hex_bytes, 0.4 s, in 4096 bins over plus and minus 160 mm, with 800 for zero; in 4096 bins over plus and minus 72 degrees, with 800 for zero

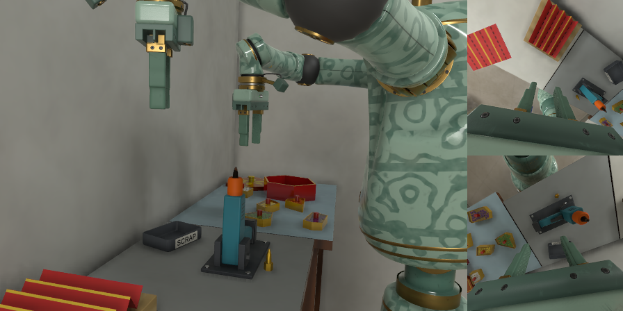R 44 94 972, 1 100 0, -46 1 -89, 60. L -103 3 560, 0 100 0, -5 0 100, 34. Base. Camera 1140, 0 14 99, 100 -3 0

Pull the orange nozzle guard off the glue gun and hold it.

8A0BD594F800800800746801801804809802D3BB00800800800
